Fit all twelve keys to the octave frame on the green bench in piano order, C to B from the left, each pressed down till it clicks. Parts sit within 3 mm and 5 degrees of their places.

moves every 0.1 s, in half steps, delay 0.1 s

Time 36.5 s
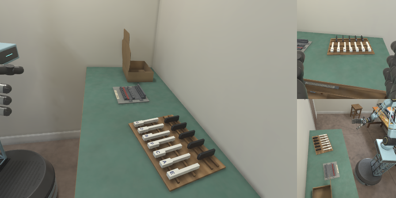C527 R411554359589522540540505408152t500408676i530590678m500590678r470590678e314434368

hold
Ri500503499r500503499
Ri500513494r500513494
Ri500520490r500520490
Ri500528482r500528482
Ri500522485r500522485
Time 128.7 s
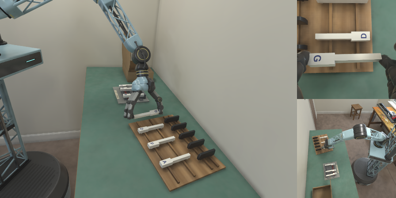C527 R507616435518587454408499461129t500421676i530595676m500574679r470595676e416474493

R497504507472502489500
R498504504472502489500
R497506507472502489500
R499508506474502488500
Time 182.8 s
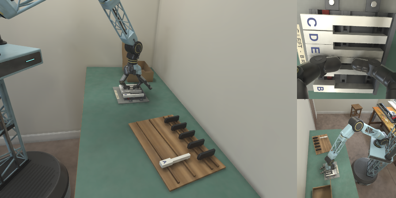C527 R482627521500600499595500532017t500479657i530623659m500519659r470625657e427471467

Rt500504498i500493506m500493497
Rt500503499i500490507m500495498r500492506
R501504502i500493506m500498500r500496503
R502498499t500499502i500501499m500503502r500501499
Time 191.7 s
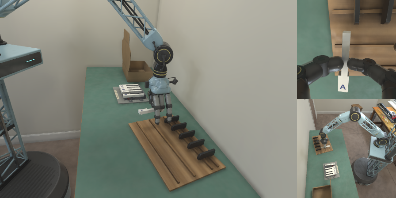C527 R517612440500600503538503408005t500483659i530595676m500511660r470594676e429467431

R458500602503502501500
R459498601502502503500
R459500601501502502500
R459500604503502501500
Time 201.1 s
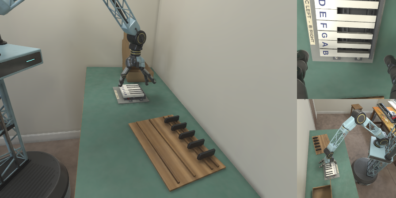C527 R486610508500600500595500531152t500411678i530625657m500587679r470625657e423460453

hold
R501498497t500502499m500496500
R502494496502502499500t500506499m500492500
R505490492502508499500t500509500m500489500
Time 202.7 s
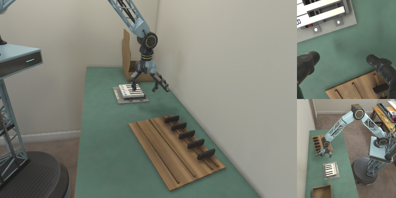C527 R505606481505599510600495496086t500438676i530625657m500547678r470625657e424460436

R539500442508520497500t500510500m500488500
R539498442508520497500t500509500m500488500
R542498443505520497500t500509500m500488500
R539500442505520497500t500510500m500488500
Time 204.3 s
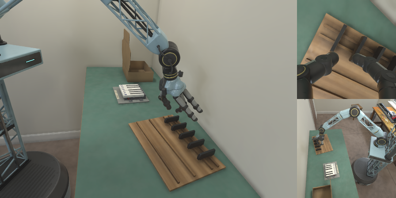C527 R541606432525595518578491438024t500474676i530620661m500521678r470624658e429472409

R539500442503518493500t500501500i500505496m500501500r500501499
R539502442503516493500t500502500m500498500
R539502445504516495500i500503497m500503501
R539504445502516496500i500504496r500504496
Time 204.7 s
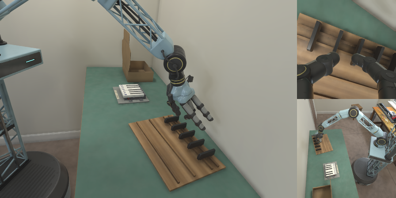C527 R549606420531594516568490428021t500475675i530622660m500520678r470622660e431476405

R539508442501518494500
R538510448503520493500i500503497
R535512450505522492500m500501500r500504496
R532514457505522492500i500503497
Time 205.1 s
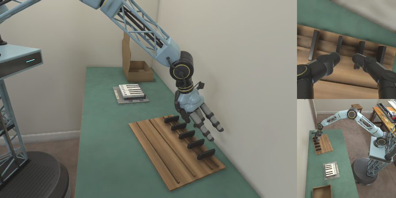C527 R558608408536592514557490419022t500476676i530620661m500521678r470621660e434482402

R525518468503520493500i500503497
R518520477501516494500i500503497
R513522480501510494500
R509522485501506497500i500503497
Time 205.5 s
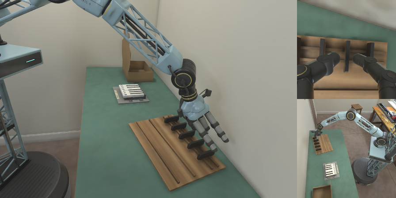C527 R563612401541590511545490411022t500476676i530618663m500522678r470621660e436487401

R505522492i500503497
R503514501
Ri500505496
hold
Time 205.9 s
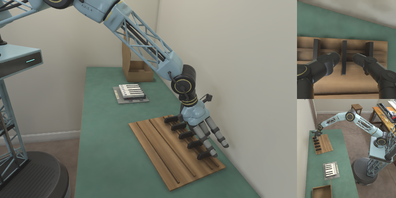C527 R564616400542590510544490411022t500476676i530615665m500522678r470621660e437491400

hold
R498516501i500505496
R498532501i500505496
R500538500
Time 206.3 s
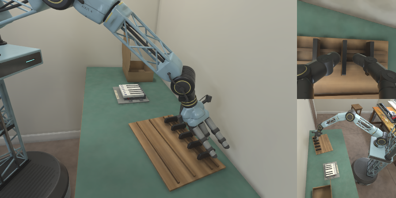C527 R564618400542590510544490411022t500476676i530622660m500522678r470621660e437492401

R502530499
R500516500i500502498
hold
R500500500
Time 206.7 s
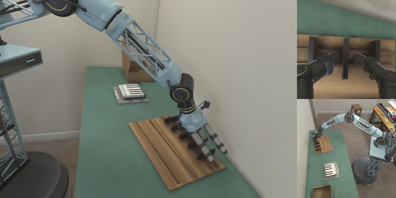C527 R564624400542590510544490411022t500476676i530623659m500522678r470621660e439496400

Rt500501500i500502498m500499500r500503497
Rt500504500m500495500
hold
Rt500504500m500495500
Rt500504500m500495500
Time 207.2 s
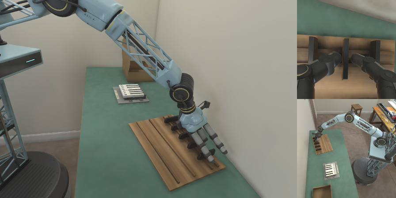C527 R564624400542590510544489411016t500479676i530622659m500518678r470621661e439496400

Rt500504500m500495500
Rt500504500m500495500
Rt500504500m500495500
Rt500501500m500499500
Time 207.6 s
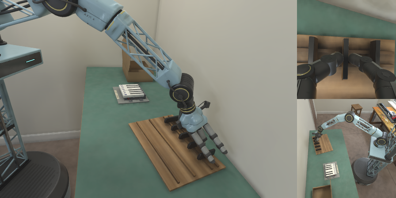C527 R564624400542590510544489411007t500483676i530622659m500513678r470620661e439496400

Rt500506498i500501499m500490496r500503498
Rt500512495i500497502m500480490r500499501
Rt500518492i500494505m500472485r500495504
R500496500t500517492i500492506r500492506
R500484500t500518492i500494504m500473486r500492506
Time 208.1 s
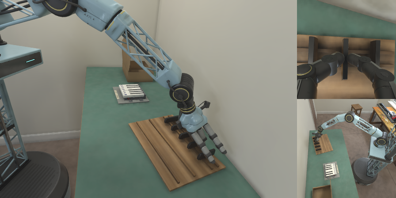C527 R564624400542590510544489411003t500484675i530617664m500511677r470620661e439496400

R498470501i500496503r500492506
R497464499i500499501r500492505
R499468498i500501499r500492505
R500482500
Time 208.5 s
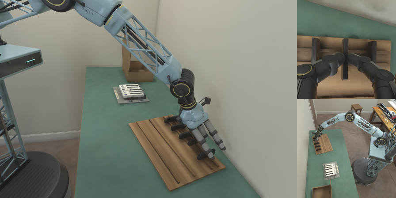C527 R564619400542590510544489411003t500485675i530608670m500511677r470610669e438492401

R500496500500498500500r500494503
R500500500i500497502r500494503
Ri500495503r500494503
Rr500495503
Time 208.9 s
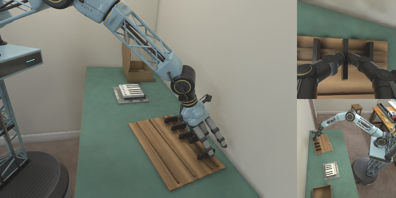C527 R564616400542590510544489411003t500485675i530608670m500511677r470602673e437491400

hold
R498492504
R493476511i500498501r500499500e491478501
R483464529500502500500e485458514
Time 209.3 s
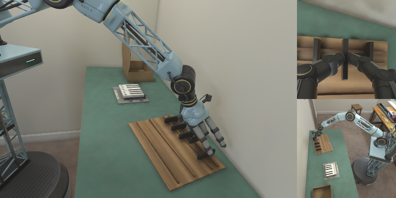C527 R564616400542590510544489411003t500485675i530603673m500511677r470597676e437491400

R468462551500504500500e481440533
R454472574498504501500i500498501r500498500e479434549
R446480588e479436558
R444490592498502501500
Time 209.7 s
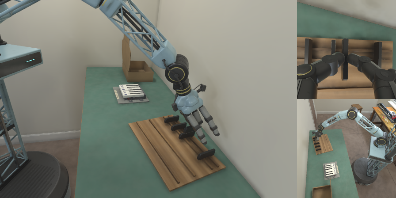C527 R557609410543590509542489410003t500485675i530601674m500511677r470596676e433479406

R442494593500502500500
R442498593501502502500
R442498593499504503500
R442500593
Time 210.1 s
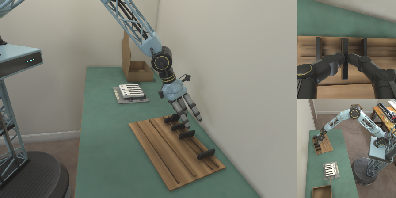C527 R545607430543590508541489409003t500485675i530600674m500511677r470595676e429467420

R442500595498502501500
R442502593500504500500
R442500593i500498500
R442502593498502501500
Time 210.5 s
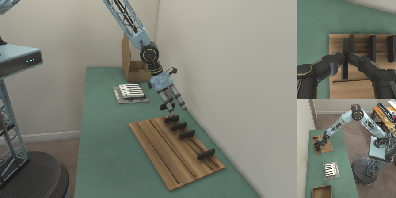C527 R533607450544590507538488408002t500485675i530600674m500511677r470595676e424460437

R442500593498502501500i500498501
R443500594498504501500i500496502
R442500593498504501500
R441502594
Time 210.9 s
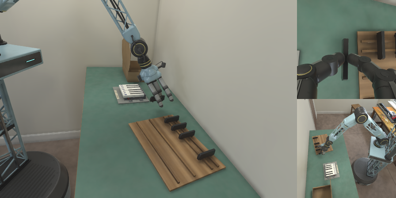C527 R521607470544590505536488408002t500485675i530598675m500511677r470595676e417455457

R442502593498502501500
R442500593498504501500
R441500594500504500500
R442502593500504500500
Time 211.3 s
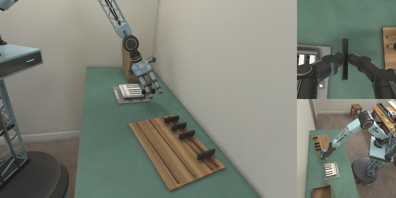C527 R508607490543590504534488407002t500485675i530595677m500511677r470595676e408453476

R443504590
R442508593498502501500
R442510593
R446516588498504501500
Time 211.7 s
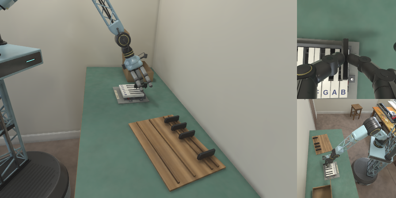C527 R496608510543590503532488406002t500485675i530595677m500511677r470595676e396454495

R452524577
R463530558499502498500
R478534533499502498500
R490526514
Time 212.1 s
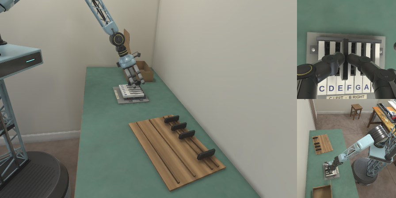C527 R486613527544590501530487405002t500485675i530595677m500511677r470595676e386459510

R498512504
hold
hold
hold
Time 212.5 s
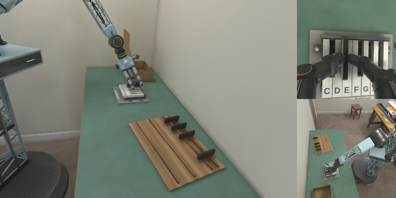C527 R484616529544590501529486405002t500485675i530595677m500511677r470595676e385462514

R503500501495500510500e514502492
R504500500491500520500
R506506499493500516500
R503512501
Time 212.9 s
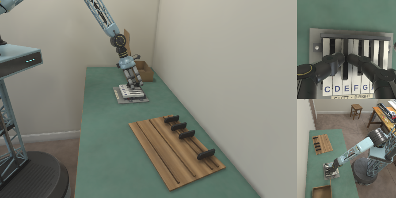C527 R485616529537593498530485406002t500485675i530595677m500511677r470595676e387462512

R504510502
R508506502
R502506499504500491500
R493506497506500482500
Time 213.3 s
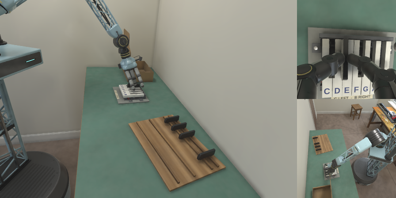C527 R486619529535594497531485406002t500485675i530595677m500511677r470595676e390464512

R492506498505500485500
R494510499502500492500
R498508497
hold
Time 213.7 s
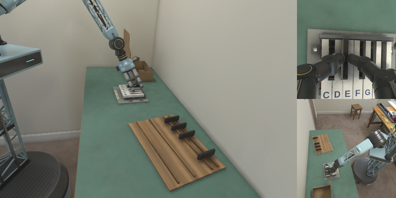C527 R485620529543590499529485406002t500485675i530595677m500511677r470595676e387464515

hold
hold
Rt500509496m500486494
Rt500500499m500499500
Rt500499500m500501500
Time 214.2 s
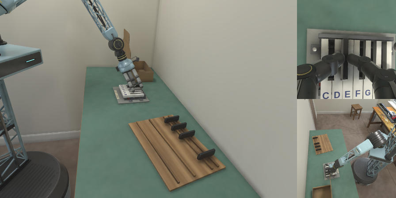C527 R485620529544590499529485406003t500485675i530595677m500511678r470595676e387465515

Rt500499500
Rt500499500m500500499
Rt500499500i500502499m500501500r500502499
Rt500495500i500504498m500505500r500504498
Rt500494500i500516491m500507500r500516491
Rt500494501i500519489r500520489
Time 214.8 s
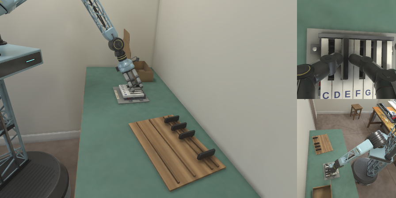C527 R485620529544590499529485406011t500481675i530597675m500515678r470597675e387465515

Rt500498500i500519488m500503500r500517490
R500498500502500503500i500515489r500515490
R502496499503500508500t500501500i500511492r500510492
R503492498502500515500i500507494r500507494
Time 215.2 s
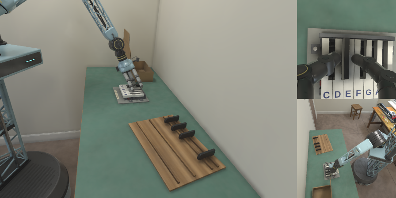C527 R485620529542591500530486405019t500478675i530619662m500520678r470619662e387464514

R503490498505500523500r500503497
R506490499507500526500i500502498r500503497
R508488497507500526500r500503497
R504488500505498523500r500503497
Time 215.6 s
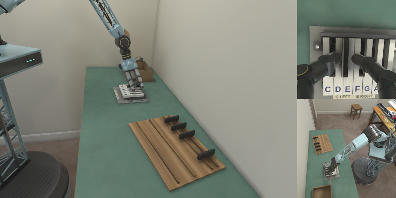C527 R485619529528596503531494405018t500478675i530624657m500520678r470620661e396462504

R503492501504498518500r500503497
R502496499503500512500r500503497
Rr500503497
Rr500506494
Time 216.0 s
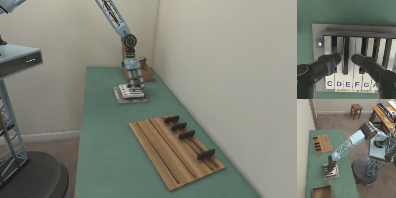C527 R486618529517598505531500405018t500478675i530624657m500520678r470618663e403462497

hold
Rt500503500m500497500
Rt500504500m500496500
Rm500496500
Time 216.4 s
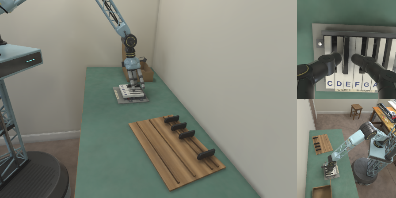C527 R486618529516599505531500405016t500479675i530624657m500518678r470619662e403462497

Rt500504500m500496500
Rt500504500m500496500
Rt500504500m500496500
Rt500504500m500496500
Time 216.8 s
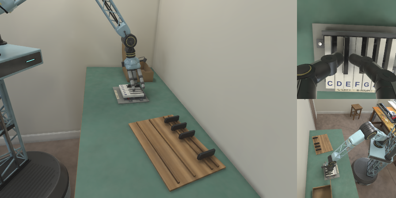C527 R486617529516599505531500405007t500484675i530624657m500514678r470619662e403462496

Rt500504500m500496500
Rt500504500m500496500
Rt500504500m500496500
R500502500t500499500m500499500
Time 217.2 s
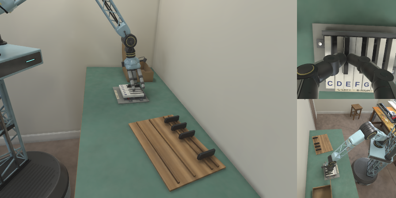C527 R485617529516599505531500405000t500488675i530624657m500510678r470619662e403462497

R500506500t500506498i500498502m500490496r500504496
R500512500t500515493i500494505m500476488r500501499
R500514500t500524488i500493506m500465479r500498502
R500516500t500525486i500492506m500464477r500495504
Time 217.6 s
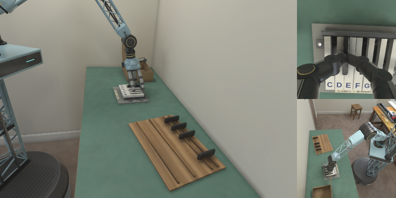C527 R486619529516598505531500405000t500489675i530621660m500507677r470617664e404462497

R500520500t500524487i500492506r500495504
R499520498i500492506r500494504
Ri500492505r500495503
Ri500492505r500497502
